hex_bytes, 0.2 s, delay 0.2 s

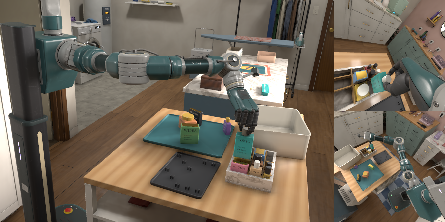R 279 431 946, 3 100 -3, 41 -4 -91, 9, tips 15 30 124, 16 63 125, 7 44 63, -10 42 56, -22 41 51. Base. Camera 618, 2 37 93, 100 -4 0

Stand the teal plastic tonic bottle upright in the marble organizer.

8017F1848808811819FFF800800800800800800800800800800800800800800800800800800
